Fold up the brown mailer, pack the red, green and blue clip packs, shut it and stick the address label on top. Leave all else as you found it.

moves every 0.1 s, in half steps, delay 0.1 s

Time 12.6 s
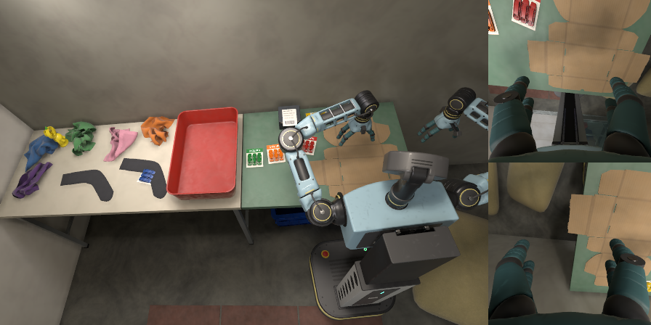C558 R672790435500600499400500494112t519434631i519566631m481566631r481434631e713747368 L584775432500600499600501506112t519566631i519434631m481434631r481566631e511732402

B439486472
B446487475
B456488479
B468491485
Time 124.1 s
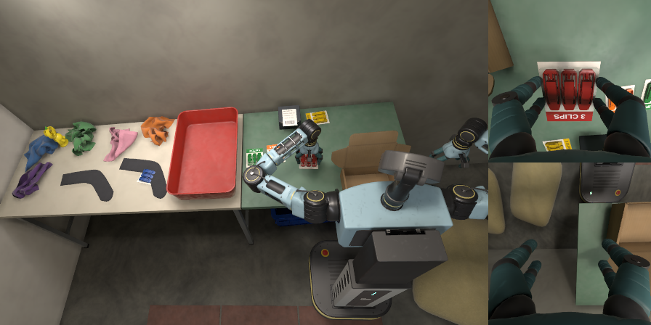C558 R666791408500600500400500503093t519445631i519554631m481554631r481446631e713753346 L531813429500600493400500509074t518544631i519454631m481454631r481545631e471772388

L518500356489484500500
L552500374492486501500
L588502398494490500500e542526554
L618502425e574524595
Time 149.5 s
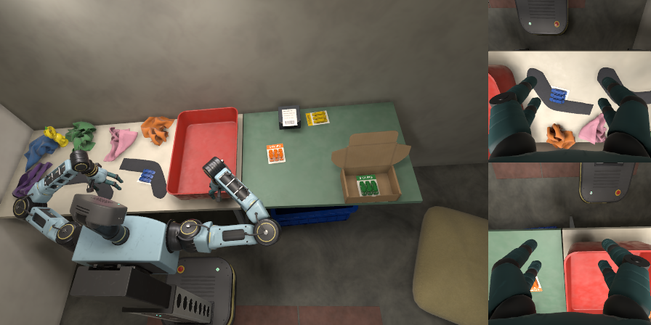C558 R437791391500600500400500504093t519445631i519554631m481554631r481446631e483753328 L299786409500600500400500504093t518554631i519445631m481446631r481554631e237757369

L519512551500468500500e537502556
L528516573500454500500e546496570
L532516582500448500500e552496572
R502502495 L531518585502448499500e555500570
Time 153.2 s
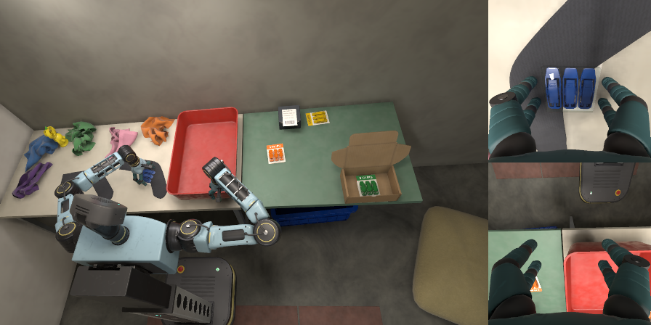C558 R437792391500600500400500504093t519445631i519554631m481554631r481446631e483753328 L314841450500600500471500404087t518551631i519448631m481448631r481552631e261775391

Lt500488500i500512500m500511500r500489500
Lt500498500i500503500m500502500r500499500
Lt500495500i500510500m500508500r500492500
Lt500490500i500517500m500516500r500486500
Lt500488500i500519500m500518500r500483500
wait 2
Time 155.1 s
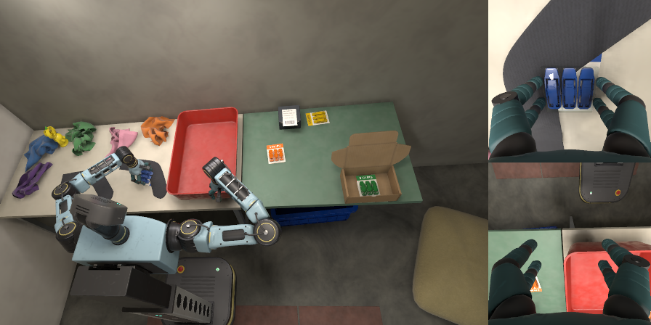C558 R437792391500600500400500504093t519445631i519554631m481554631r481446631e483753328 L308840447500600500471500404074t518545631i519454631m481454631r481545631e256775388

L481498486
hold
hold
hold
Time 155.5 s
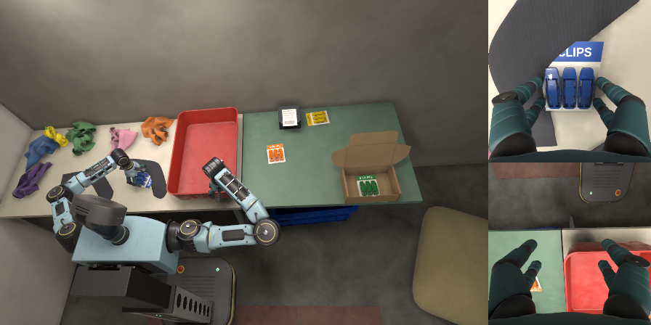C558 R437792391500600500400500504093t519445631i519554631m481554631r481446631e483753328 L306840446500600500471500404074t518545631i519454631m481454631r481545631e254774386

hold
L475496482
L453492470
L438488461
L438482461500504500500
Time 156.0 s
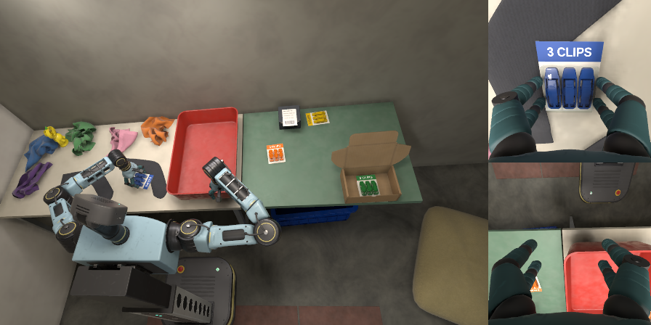C558 R437792391500600500400500504093t519445631i519554631m481554631r481446631e483753328 L301839443500600500471500404074t518545631i519454631m481454631r481545631e249773382

L455464469498512501500
L470442480498522501500
L484418487498532501500e499470507
L490400491500542500500e504464514
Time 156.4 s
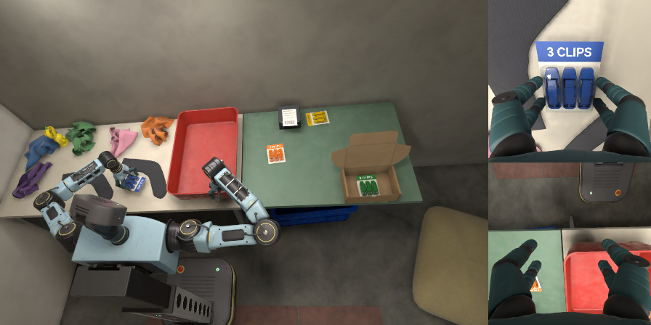C558 R437792391500600500400500504093t519445631i519554631m481554631r481446631e483753328 L295831439500600500462500408074t518545631i519454631m481454631r481545631e244770378

L494392492500546500500e507464517
L502392488500548500500e510464520
L515404483500548500500
L529418475498548501500
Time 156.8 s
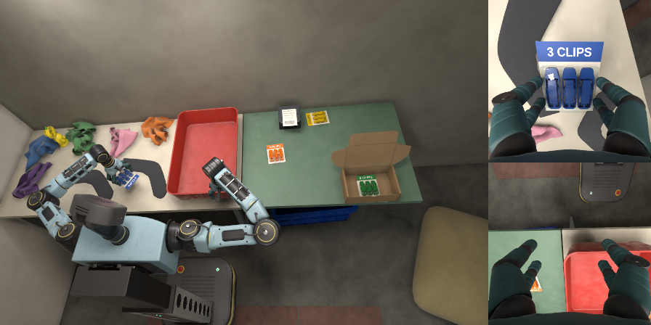C558 R437792391500600500400500504093t519445631i519554631m481554631r481446631e483753328 L295812437500600500437501422074t518545631i519454631m481454631r481545631e243763377

L548438465498550501500
L567454457500550500500
L582470448500548500500
L593482444500548500500
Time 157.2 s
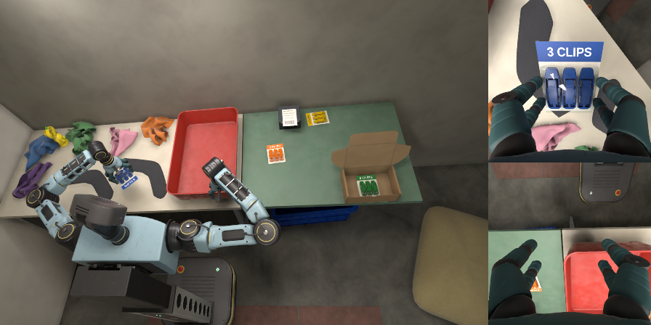C558 R437792391500600500400500504093t519445631i519554631m481554631r481446631e483753328 L304805432500600500420500440074t518545631i519454631m481454631r481545631e245761380

L598488439500548500500
L602490438500548500500
L601490436499548498500
L601490436499548498500e568494554
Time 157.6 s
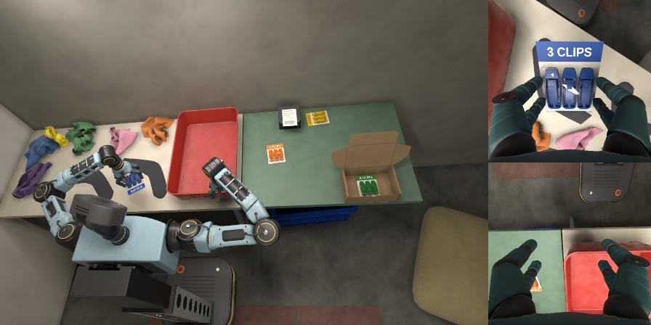C558 R437792391500600500400500504093t519445631i519554631m481554631r481446631e483753328 L320803423499600501407500463074t518545631i519454631m481454631r481545631e252761387

Re499512535 L602490438499550498500e572494552
L602490438499550498500
L602490438498550501500
L596492440499546498500
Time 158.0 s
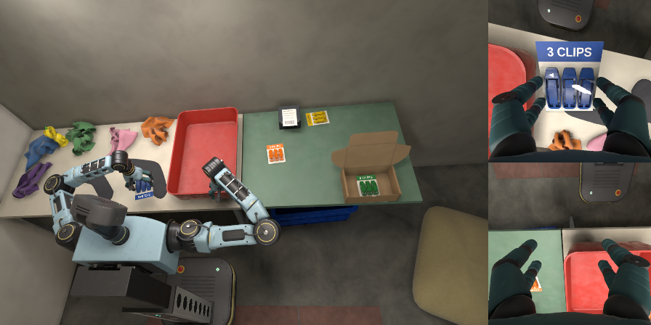C558 R437792391500600500400500504093t519445631i519554631m481554631r481446631e483753328 L336801413500600500401500490074t518545631i519454631m481454631r481545631e263760395

L568494454499534498500
L539496473499518498500
hold
hold
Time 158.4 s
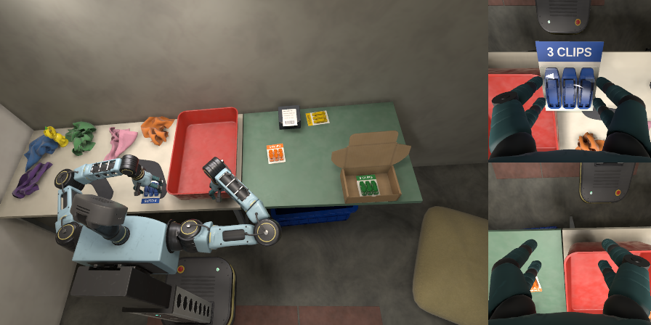C558 R437792391500600500400500504093t519445631i519554631m481554631r481446631e483753328 L345800408500600500400500504074t518545631i519454631m481454631r481545631e271760398

hold
hold
B500499500
B500496500
L498502496 B500492500
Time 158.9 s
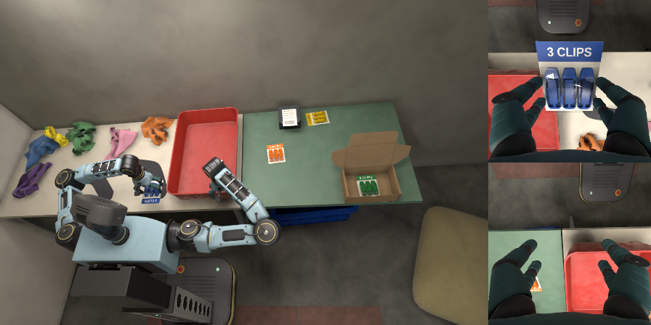C558 R437792391500600500400500504093t519445631i519554631m481554631r481446631e483753328 L346800408500600500400500504074t518545631i519454631m481454631r481545631e271760398

B500488500
B500484500
B500479500
B499475500
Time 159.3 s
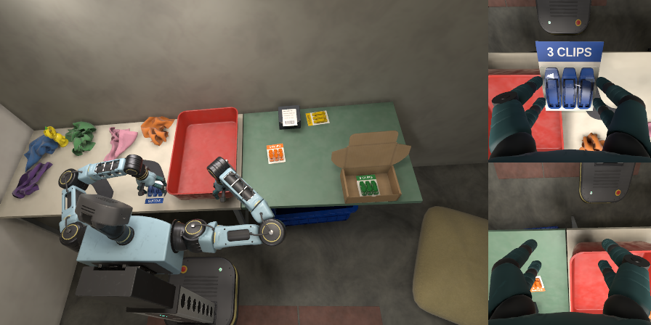C558 R443791391500600500400500504093t519445631i519554631m481554631r481446631e490753328 L352800408500600500400500504074t518545631i519454631m481454631r481545631e277760398

B499471501
B499467501
B500463501
B500460500
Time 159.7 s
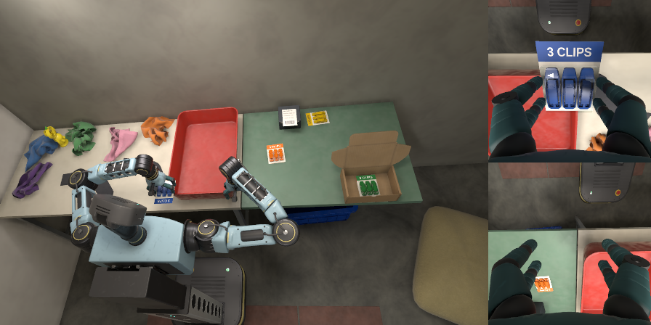C558 R457791390500600500400500504093t519445631i519554631m481554631r481446631e503753327 L365800407500600500400500504074t518545631i519454631m481454631r481545631e290760397

B500457500
B499453500
B499450501
B499447501
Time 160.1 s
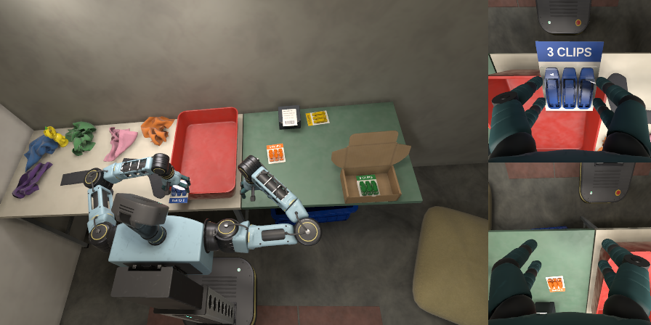C558 R476792389500600500400500503093t519445631i519554631m481554631r481446631e522753326 L384800406500600500400500504074t518545631i519454631m481454631r481545631e310760396

B499444501
B499441500
B499439501
B499437501
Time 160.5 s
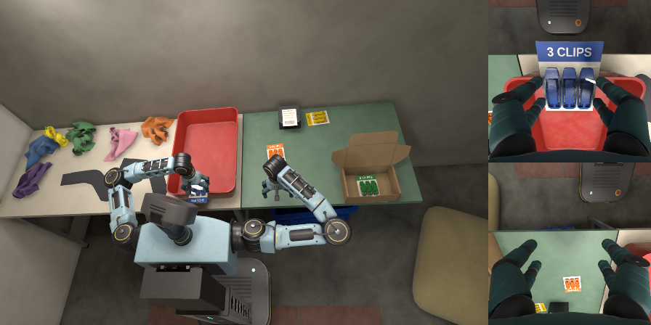C558 R500792388500600500400500503093t519445631i519554631m481554631r481446631e546753325 L409800405500600500400500504074t518545631i519454631m481454631r481545631e334760394

B499435501
B499434500
B499433501
B499431501
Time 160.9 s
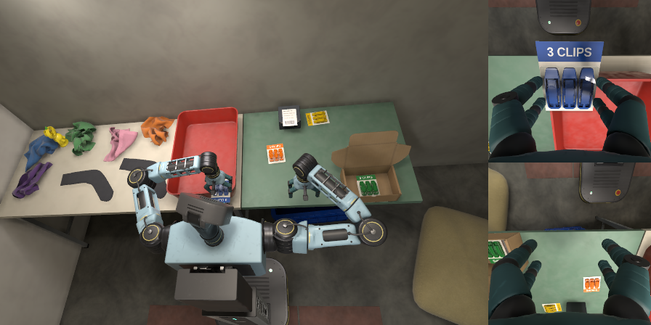C558 R531792386500600500400500503093t519445631i519554631m481554631r481446631e574753324 L439800403500600500400500503074t518545631i519454631m481454631r481545631e361760393

B499430501
B499429500
B499429501
B499429501
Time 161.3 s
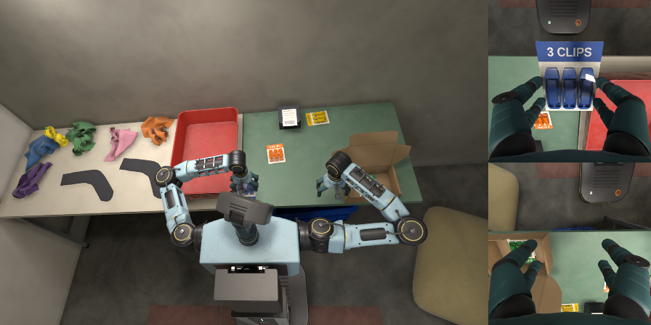C558 R557792385500600500400500503093t519445631i519554631m481554631r481446631e603753323 L465800402500600500400500503074t518545631i519454631m481454631r481545631e390760391

B499429501
B499430501
B499430501
B499431501
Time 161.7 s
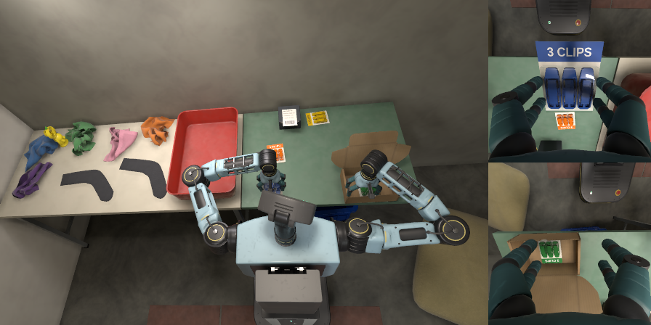C558 R586792384500600500400500503093t519445631i519554631m481554631r481446631e632753322 L494800400500600500400500503074t518545631i519454631m481454631r481545631e419760390

B499432500
B499434501
B499436501
B499438501
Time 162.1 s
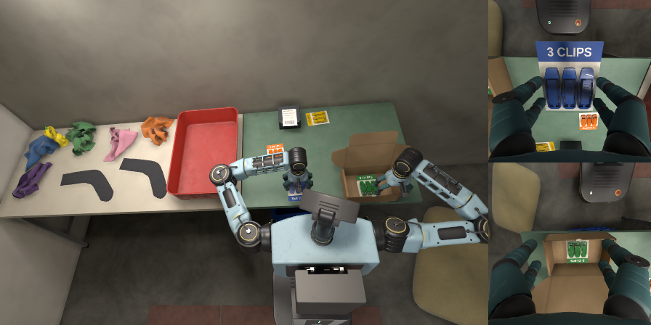C558 R617792383500600500400500502093t519445631i519554631m481554631r481446631e660753321 L525800399500600500400500503074t518545631i519454631m481454631r481545631e447760388

B499439500
B500441500
B500444501
B499448501
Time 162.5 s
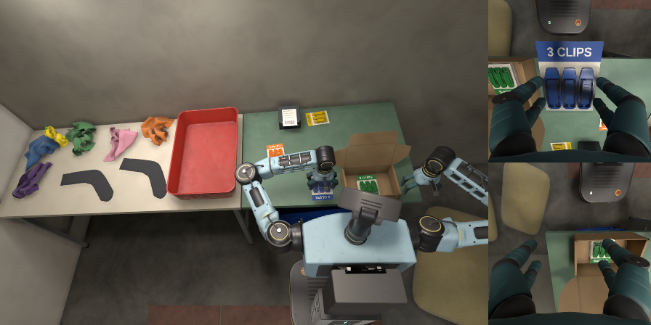C558 R638792382500600500400500502093t519445631i519554631m481554631r481446631e685753320 L546800398500600500400500503074t518545631i519454631m481454631r481545631e471760387

B499451501
B499453500
B499456500
B499460500
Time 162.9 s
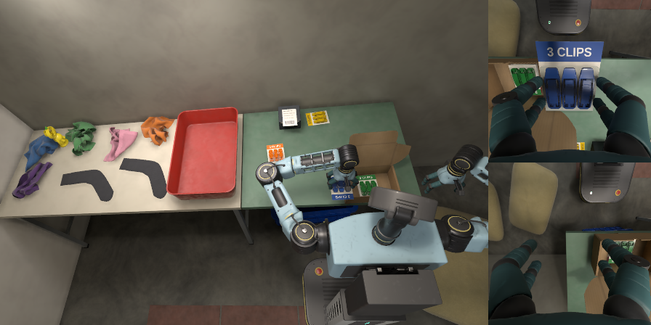C558 R658792382500600500400500502093t519445631i519554631m481554631r481446631e705753320 L566800397500600500400500502074t518545631i519454631m481454631r481545631e491760386

B500464501
B500468501
B500472501
B499476500
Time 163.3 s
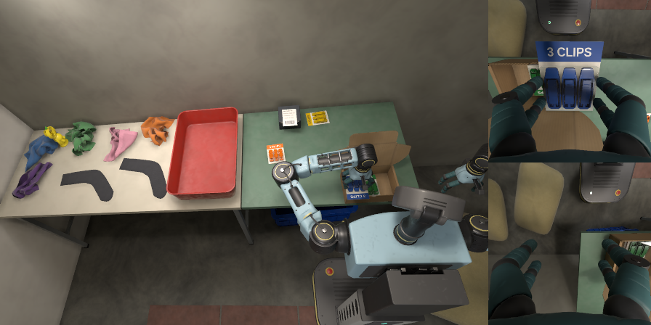C558 R671792382500600500400500502093t519445631i519554631m481554631r481446631e718753320 L579800397500600500400500502074t518545631i519454631m481454631r481545631e505760386

B499480500
B500484500
B500488500
B500492500
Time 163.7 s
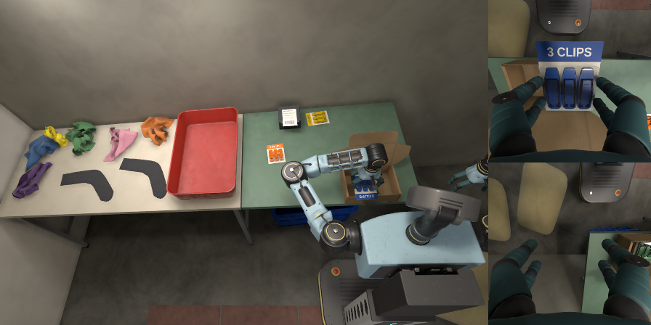C558 R678792381500600500400500502093t519445631i519554631m481554631r481446631e725753319 L587800396500600500400500502074t518545631i519454631m481454631r481545631e512760385

hold
hold
hold
R498500496
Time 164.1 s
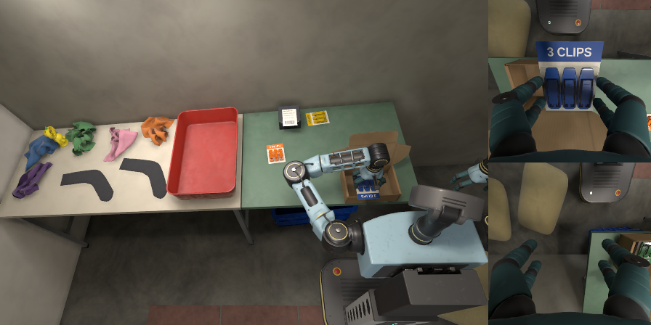C558 R679792381500600500400500502093t519445631i519554631m481554631r481446631e726753319 L587800396500600500400500502074t518545631i519454631m481454631r481545631e513760385

hold
hold
R500502496 L517524521
L538546545500498500500
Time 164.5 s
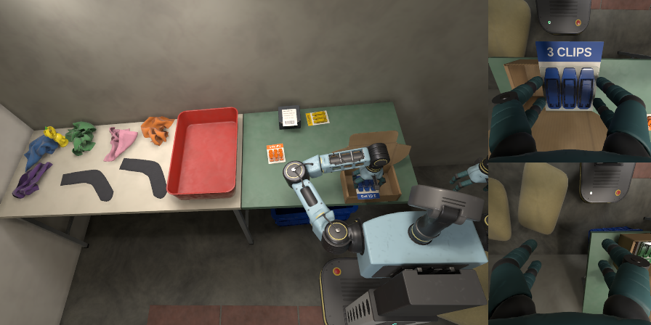C558 R679792381500600500400500502093t519445631i519554631m481554631r481446631e726753319 L588801398500600500400500502074t518545631i519454631m481454631r481545631e513760385

L555566564
L559576569
R500502496 L551588561502498499500
L537600547
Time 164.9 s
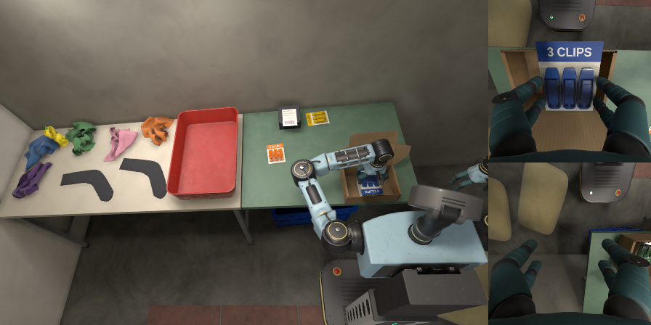C558 R679792381500600500400500502093t519445631i519554631m481554631r481446631e726753319 L597812408500600499400500501074t518545631i519454631m481454631r481545631e522765388

L520608528
L508606514
L502590504
L500570500
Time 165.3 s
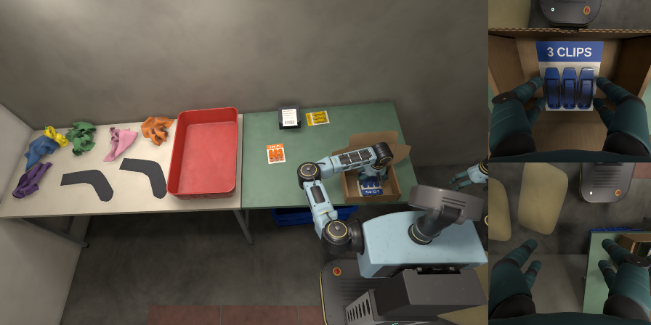C558 R679792381500600500400500502093t519445631i519554631m481554631r481446631e726753319 L600828412500600499400500501074t518545631i519454631m481454631r481545631e526772388

L499544498
hold
L498508496
hold
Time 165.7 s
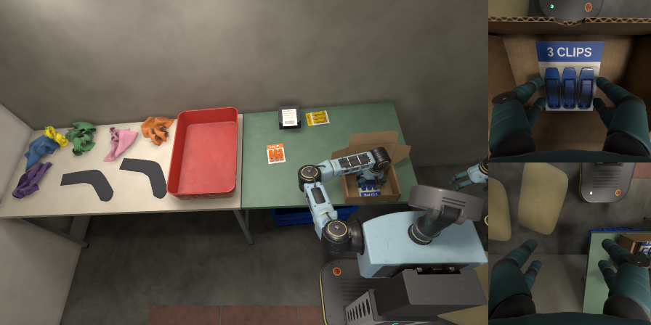C558 R679792381500600500400500502093t519445631i519554631m481554631r481446631e726753319 L600833412500600500400500501074t518545631i519454631m481454631r481545631e526774387

hold
R498502516493512505500t500511500i500488500m500489500r500512500 Lt500494500i500509500m500508500r500492500
R496506536485526511500 Lt501500500i500499500m500501500r500501500
R494508554480536515500t500511500i500488500m500489500r500511500 Lt500502500i500498500m500498500r500502500
R494512559477540518500t500505500i500496500m500496500r500504500 Lt500504500i500496500m500496500r500504500
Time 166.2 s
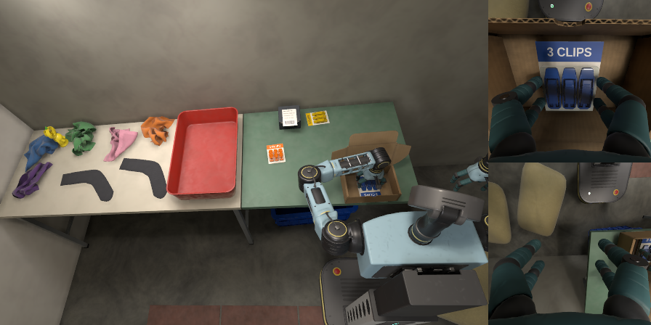C558 R679792385495600494401496512071t519456631i519544631m481544631r481456631e726755326 L600833412500600500400500501078t519547631i519452631m481453631r481547631e526774387

R494512559477540518500t500507500i500489500m500489500r500511500 Lt500511500i500490500m500490500r500510500
R493510557479540517500t500504500i500496500m500496500r500504500 Lt500520500i500481500m500481500r500520500
R494510559479540517500t500503500i500497500m500496500r500504500 Lt500515500i500485500m500484500r500516500
R494510559479542517500t500508499i500488498m500488498r500512498 L498502496m500491499
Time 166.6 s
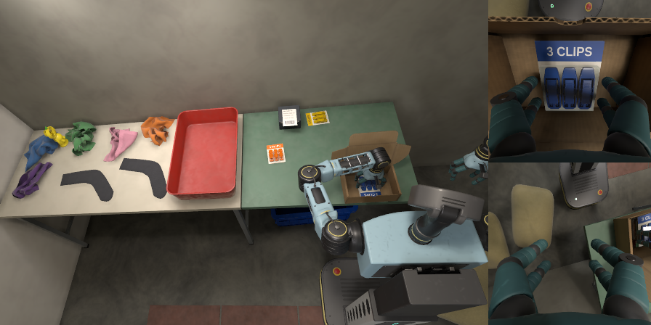C558 R678793394484597484406490532059t519462631i519537631m481538632r481463631e724760336 L600833412500600500400500501108t519563632i519439632m481439632r481561632e526774387

R494512559479542517500t500517497i500475495m500475495r500525495 L498512494e510498502
R494512559479542517500t500499500i500502500m500501500r500498500 L497524493
R494512559479540517500 L497536493
R494510559479540517500 L497544493
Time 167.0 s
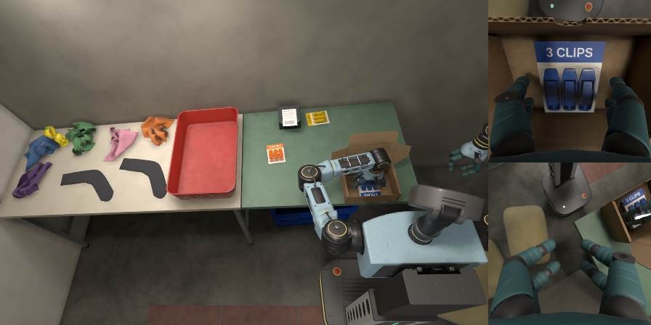C558 R677795405468592477419487557048t519466631i519531631m481530631r481470631e721763345 L600836411500600500400500501112t519566631i519434631m481434631r481566631e526775387

R492510558479540517500 L498548494
R492510558479542517500m500503500 L498546496
R491512556479542517500 L498534496
R489512557479542517500
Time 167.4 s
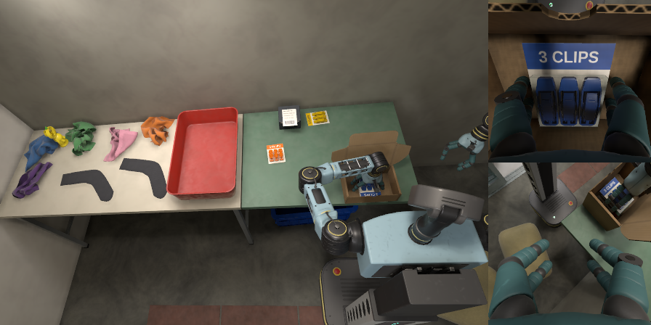C558 R675796414456586474433487573057t519463631i519537631m481536631r481464631e717766353 L600842411500600500400500501112t519566631i519434631m481434631r481567631e526777386

R483514559479542517500
R478516561479542517500 Lr500498500
R471518560479540517500
R465518560479540517500
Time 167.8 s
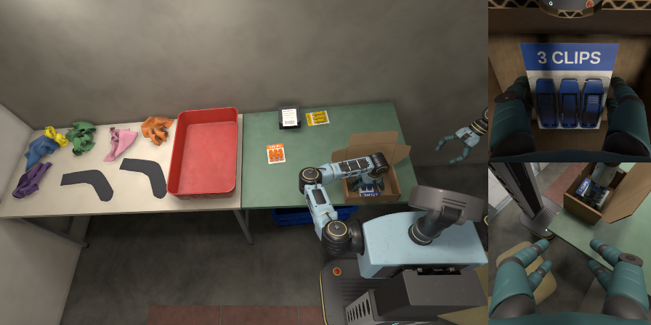C558 R673798424442577475452492588058t519463631i519537631m481537631r481463631e712769360 L600842411500600500400500501112t519567631i519433631m481434631r481568630e527777386

R456520560479542517500 Li500501500m500500501r500497501
R446522562479542517500 Lt500498501
R439524562479542517500e437510561
R433526563479542517500 Lr500497502
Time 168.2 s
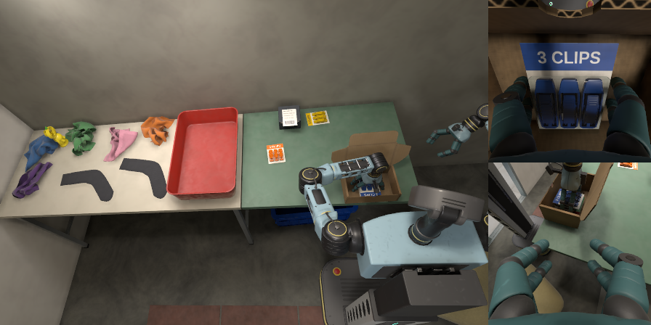C558 R666801434430568480473500596058t519463631i519537631m481537631r481463631e706772366 L600842411500600500400500501112t519567631i519433631m481433631r481567630e526777386

R423526560479542517500 Lm500501500r500496502
R412524554481540517500
R393518534486530512500
R383510510493520509500
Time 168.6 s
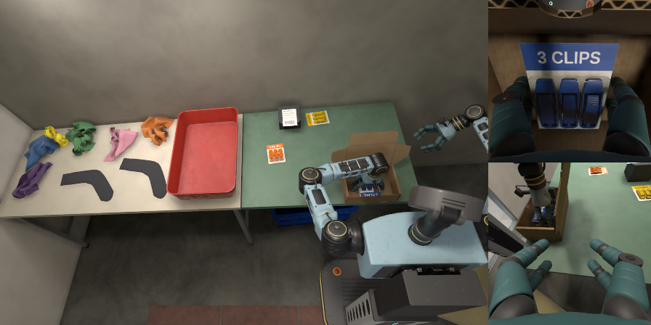C558 R651805445420558490496512599058t519463631i519537631m481537631r481463631e700775371 L600842411500600500400500501112t519567631i519433631m481433631r481567631e527778386

R405498475509504505500 Lt500497501i500502501
R443486446523492503500 Lr500495502
R473482425531482502500e534506466 Lm500502501
R482486416531474502500e532502467
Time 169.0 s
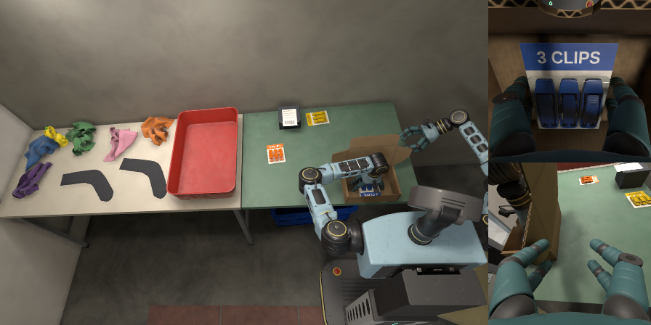C558 R639804440418557493495504600057t519463631i519537631m481537631r481463631e703779366 L600842411500600500400500501112t519566631i519433631m481433631r481567631e527778386

R475494419523472503500
R463502427512476504500 Li500502502r500495502
R449504441505488502500
R442504455500500500500t500497500 Lt499497501
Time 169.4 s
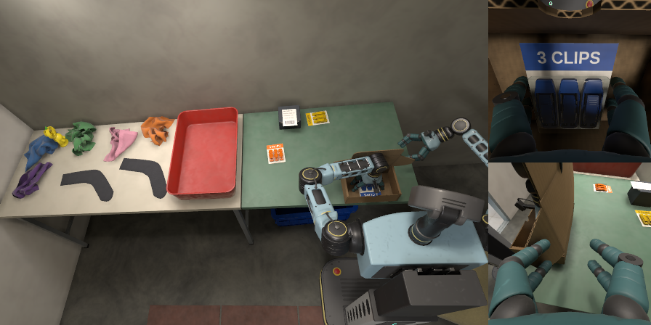C558 R636803430419557489483494598054t518466631i519537631m481537631r481463631e708779360 L600842411500600500400500501112t519566631i519433631m481433631r481567631e526777386

R453502470t500495500 Li500503501m500502501r500494502
R469500483498504501500t500494500
Lt500497502
hold
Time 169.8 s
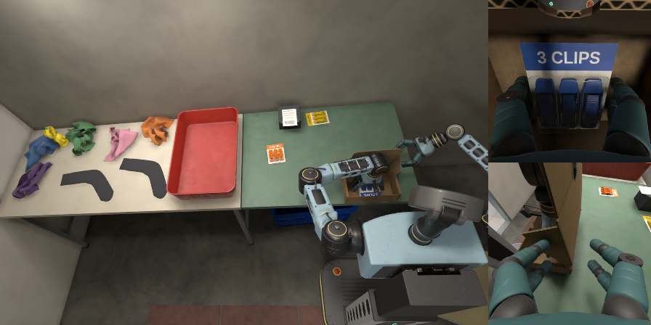C558 R629803425419557490484495599059t518462631i519537631m481537631r481463631e709780359 L600842411500600500400500501112t518566631i519433631m481433631r481567631e526778386

Rt501499501
R497502499500502500500 Li500503501m500503501
Lr500494503
Rt501501500 Li500504501
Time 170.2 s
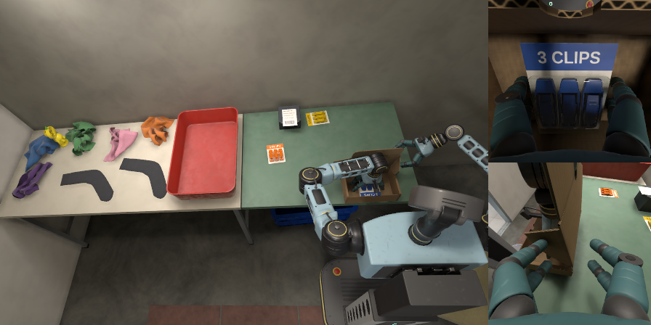C558 R629803425418557490484495599060t519461631i519537631m481537631r481463631e709780359 L600842411500600500400500501112t518567631i519434631m481434631r481567631e527777386

R497502497501502502500t500505500i500494500m500494500r500506500 Lt500496501r500493503
R486504497502506514500t500511500i500488500m500488500r500512500
R472506496503510529500t500512500i500488500m500488500r500512500
R461506495506512541500t500512500i500488500m500488500r500512500
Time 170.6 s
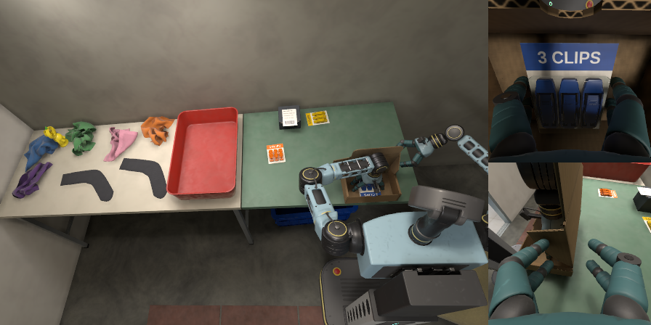C558 R628803425416554491486494599046t519468631i519530631m481530631r481470631e709781358 L600842411500600500400500501112t518566631i519434631m481434631r481567631e527777386

R456506494507514547500t500513500i500488500m500488500r500512500
R455506495507516549500t500502499i500497499m500496499r500503499
R455506495506514545500t500501499i500495498m500495498r500505498 Lr500492502
R466504497505512533500t500502499i500493498m500494498r500506498
